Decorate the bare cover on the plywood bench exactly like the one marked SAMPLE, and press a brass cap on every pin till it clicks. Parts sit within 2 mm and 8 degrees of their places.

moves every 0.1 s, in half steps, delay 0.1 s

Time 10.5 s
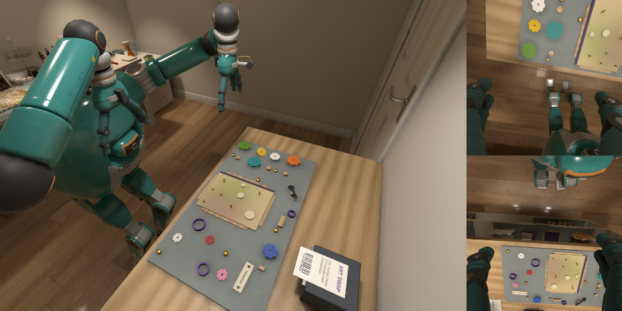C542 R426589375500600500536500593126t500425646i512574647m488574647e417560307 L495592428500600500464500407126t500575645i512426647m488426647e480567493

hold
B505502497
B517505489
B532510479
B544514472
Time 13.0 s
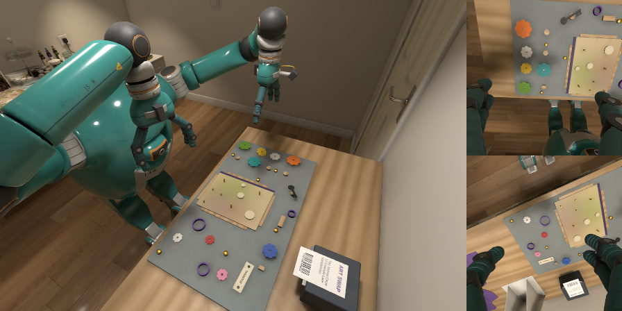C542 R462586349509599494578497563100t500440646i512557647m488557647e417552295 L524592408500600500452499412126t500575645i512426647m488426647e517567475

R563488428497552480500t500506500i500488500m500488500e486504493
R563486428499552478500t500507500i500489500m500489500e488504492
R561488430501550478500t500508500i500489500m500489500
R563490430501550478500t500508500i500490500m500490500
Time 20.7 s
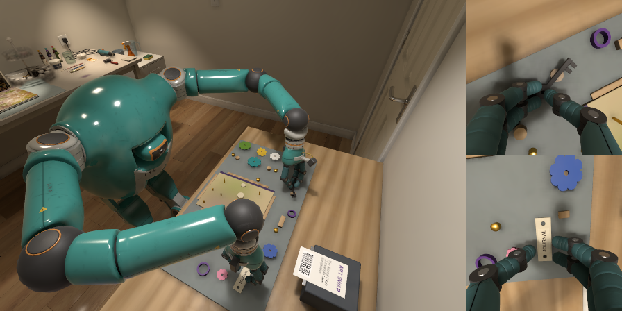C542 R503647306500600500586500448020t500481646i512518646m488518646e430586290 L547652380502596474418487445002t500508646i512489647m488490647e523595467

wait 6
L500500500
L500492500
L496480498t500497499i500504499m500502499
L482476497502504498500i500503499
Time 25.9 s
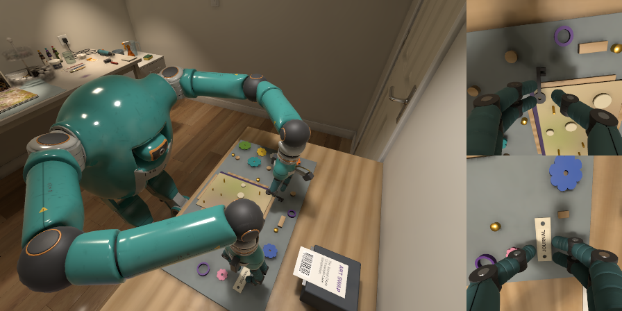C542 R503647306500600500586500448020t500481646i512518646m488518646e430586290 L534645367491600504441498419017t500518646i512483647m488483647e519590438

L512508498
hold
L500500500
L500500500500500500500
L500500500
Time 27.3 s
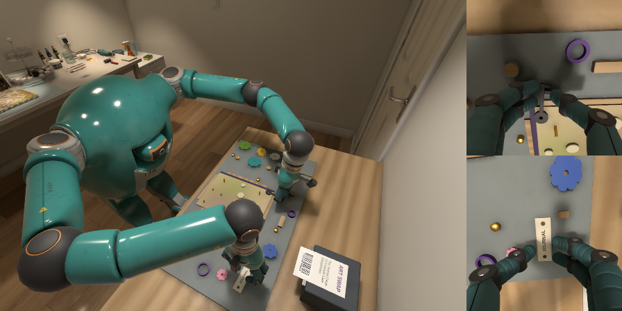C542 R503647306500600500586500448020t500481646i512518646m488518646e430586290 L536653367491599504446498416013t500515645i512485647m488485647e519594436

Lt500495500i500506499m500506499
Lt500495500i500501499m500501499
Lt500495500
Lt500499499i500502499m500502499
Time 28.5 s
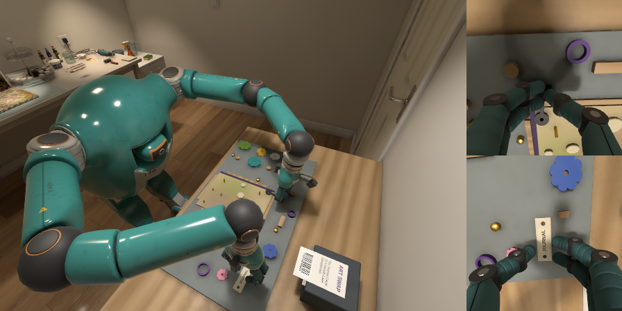C542 R503647306500600500586500448020t500481646i512518646m488518646e430586290 L536653367491599504446498416000t500508645i512493646m488493646e519594436

hold
L500500500
L500490500
L498478500
L500470500
L498470500
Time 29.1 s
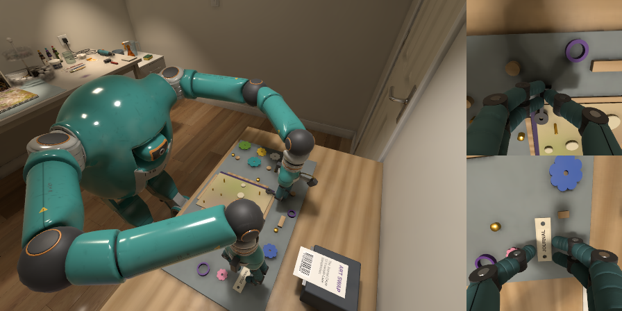C542 R503647306500600500586500448020t500481646i512518646m488518646e430586290 L536651367491599504446499416000t500508645i512493646m488493646e519593436

L486474499500510500500
L470480497498522500500
L448484494496540500500
L430484495494554498500
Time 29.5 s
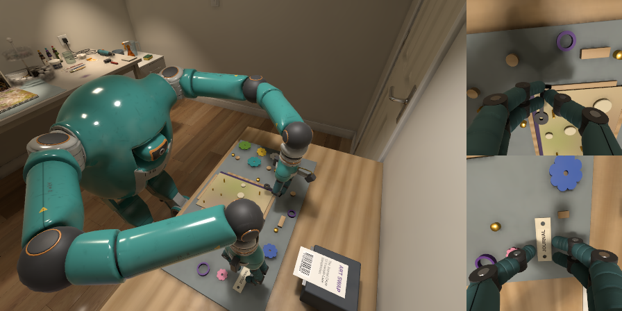C542 R503647306500600500586500448020t500481646i512518646m488518646e430586290 L532645366491600504439498421000t500508645i512493646m488493646e519590437

L420486493494560498500
L418490493496564498500
L420496493496564500500e498490494
L420498493496562500500e498494492
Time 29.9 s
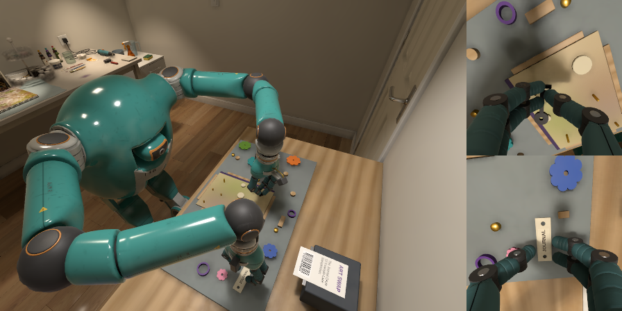C542 R503647306500600500586500448020t500481646i512518646m488518646e430586290 L516642365495600503411497454000t500508645i512493646m488493646e519589439

L418502493496562498500
L416506493496562498500
L420506493496562498500
L422512493498562498500
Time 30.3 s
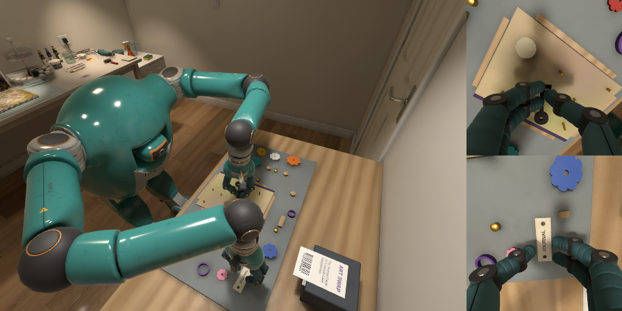C542 R503647306500600500586500448020t500481646i512518646m488518646e430586290 L498642364498600501400498500000t500508645i512493646m488493646e519588436

L430516495500554498500
L442516494500544500500
L462514495498530500500
L478512499498516500500
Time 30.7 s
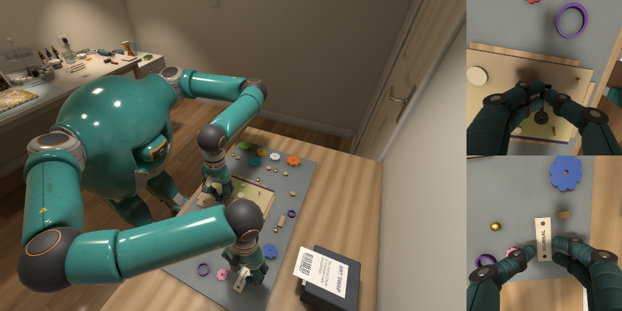C542 R503647306500600500586500448020t500481646i512518646m488518646e430586290 L483645363500600501408500540000t500508645i512493646m488493646e516590430

L490508500500508500500
hold
L500500500
hold
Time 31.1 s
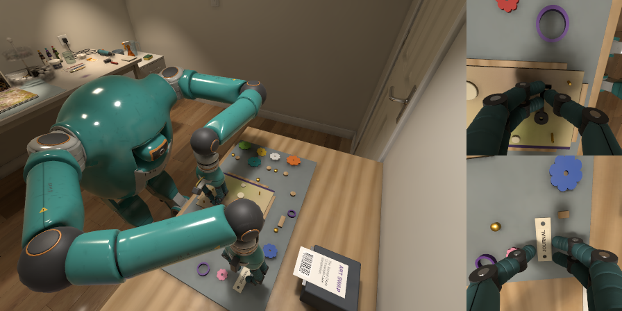C542 R503647306500600500586500448020t500481646i512518646m488518646e430586290 L480647363500600500412500548000t500508645i512493646m488493646e516591429

R500502500t500503500i500498501m500498501
R500514498t500504499i500499500m500499500 L498502500
R500528498t500502500i500498500m500498500 L496506498500498502500
R500530498t500503499i500498499m500498499 L496512498
R500522500t500500501i500499500m500499500 L500516500
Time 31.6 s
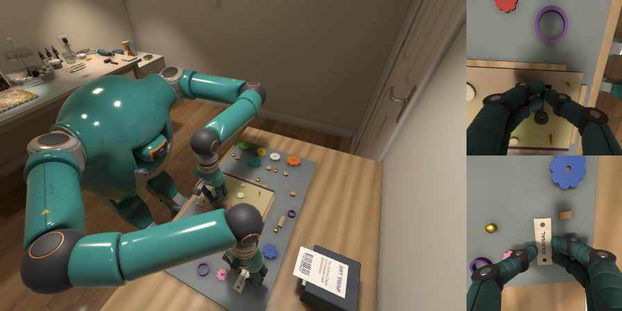C542 R503651306500600500586500448016t500483645i512517646m488517646e430588290 L479648363499600500412499547000t500508645i512493646m488493646e516592429

R500514500 L500516500
R500510500t500503500i500497500m500497500 L500516500
Rt500506499i500496500m500496500 L500512500
Rt500506499i500496500m500496500 L500508500
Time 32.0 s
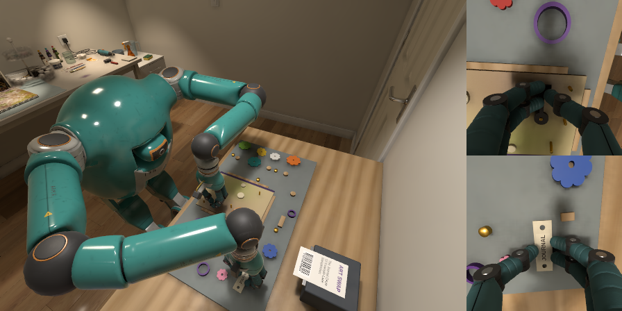C542 R503653306500600500586500448013t500485646i512515646m488515646e430589290 L479651363499600500412499547000t500508645i512493646m488493646e516594429

R500502500t500505500i500496500m500496500 Lt500499499i500501499m500500499
Rt500504500i500496500m500495500 Lt500504500i500496500m500496500
Rt500499500i500501500 Lt500507500i500493500m500493500
Rt500502499i500498499m500499499 Lt500507501i500492501m500493501
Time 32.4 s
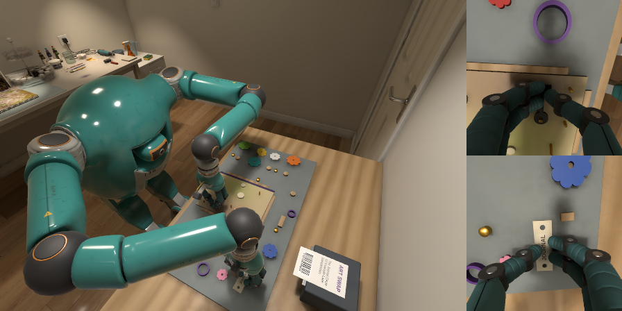C542 R503653306500600500586500448007t500489646i512513647m488513647e430589290 L479652363499600500412499547001t500509644i512492646m488491646e516594429

Rt500505497i500496498m500496498 Lt500506501i500495501
Rt500507497 Lt500502501
Rt500506498
L500498500
L500488500
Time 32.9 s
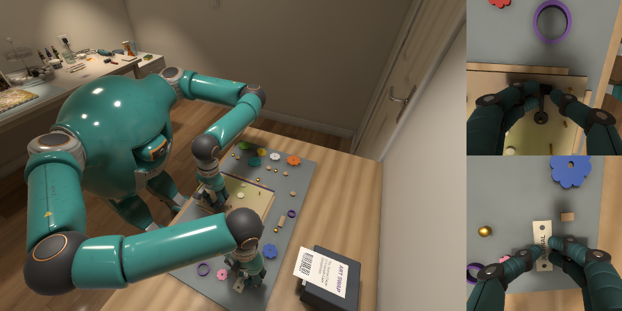C542 R503653306500600500586500448007t500489645i512513647m488512647e430589290 L479652363499600500412499547013t500516646i512486647m488486647e516594429

R500502500 L502478502t500504500i500496500m500496500
R500496500 L507478516500492500500t500512500i500488500m500488500
R498488500 L513482534500482500500t500518500i500481500m500481500
R496482506500490500500 L522482561500466500500m500484500
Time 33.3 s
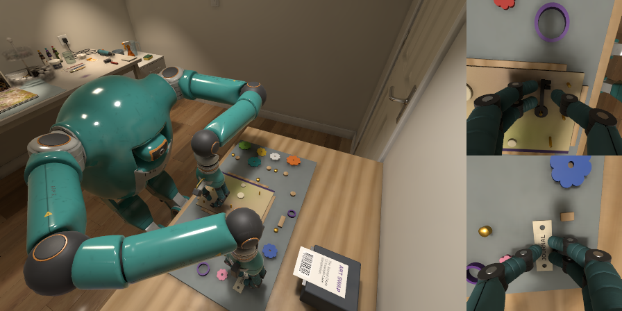C542 R503653306500600500586500448007t500489646i512513647m488512647e430589290 L480648364499600500411499545020t500519646i512482647m488482647e516592430

R493484516500478500500 L531482583500454500500
R489486530500460500500 L536486595500450500500e522482599
R484486541500444500500 L536488595500448500500
R480488545500438500500 L534490593502448502500
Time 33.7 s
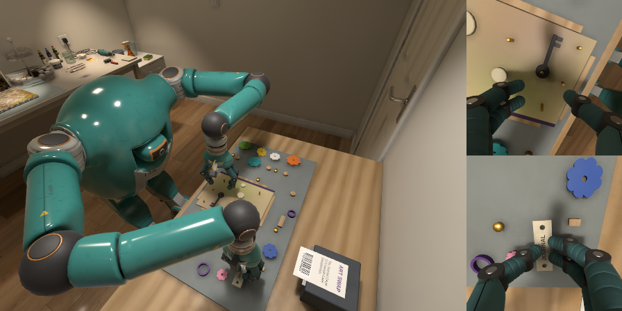C542 R501650309500600500593500464007t500489646i512513647m488512647e429588289 L486644380500600499401500515050t500534646i512467647m488467647e521590447

R480492545500436500500 L536492595502448502500
R480492547500436500500e500492500 L538494595502448500500
R480494547500438500500e502490502 L536496595502448500500
R480492545500438500500 L534498595502448500500
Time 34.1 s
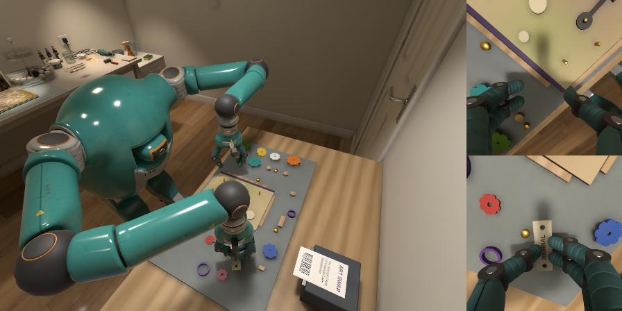C542 R497647319500600500599500511007t500489646i512513647m488512647e429587289 L494643401499600499403499476050t500534646i512466647m488467647e522587471

R480492545500436500500 L536498593500448500500
R480496545500436500500 L536504593502448500500
R482494545500438500500 L535506591502450500500
R480496547500438500500 L531508581500456500500
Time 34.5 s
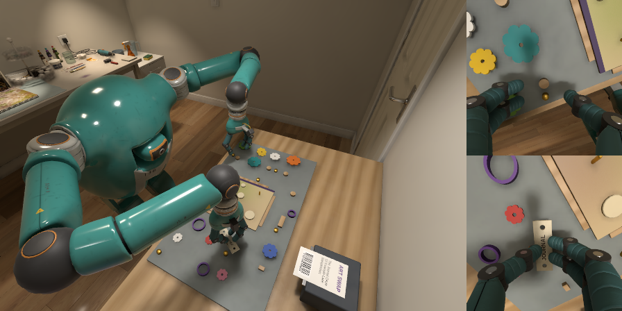C542 R493646329500600500583500556007t500489646i512513647m488512647e429586290 L502643421499600500420499440050t500534646i512466647m488467647e514583496

R480496547500436500500e510494508 L525510569500464500500
R482496545500436500500 L516510547502476500500
R482496545500438500500 L511508528502486500500
R480500545500438500500 L506504510500492500500
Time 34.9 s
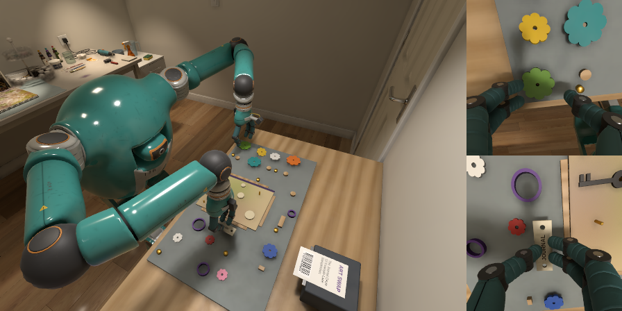C542 R489645339500600500548500588007t500489646i512513647m488512647e431585291 L508645436499600500439500421050t500534646i512466647m488467647e504579511

R480498545500438500500
R480498545500438500500
R480500547500436500500e519498513
R482502545500436500500e521494517
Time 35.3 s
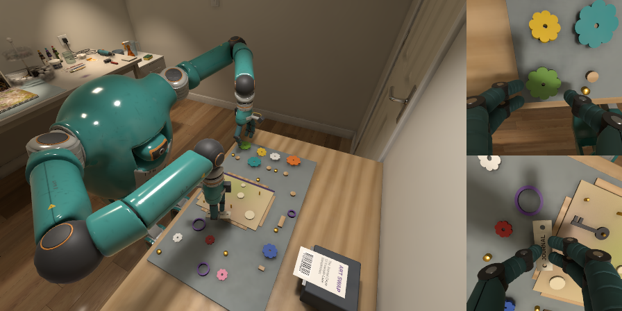C542 R485644349500600500503500600007t500489646i512513647m488512647e435586293 L509645437499600500442499418050t500534646i512466647m488467647e503578512

R480500545500436500500e521500517
R480500545500438500500e521504517 L500500500
R480504545500438500500
R482504545500438500500
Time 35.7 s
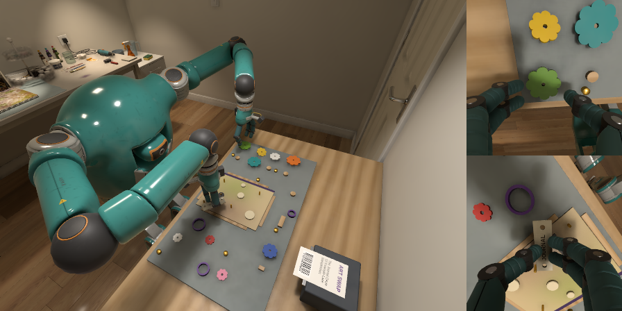C542 R480645359500600500456500590007t500489646i512513647m488512647e439586297 L509645437499600500442500418050t500534646i512466647m488467647e503579512

R482504545500438500500
R484506541500444500500
R485506533500454500500
R489506522500468500500
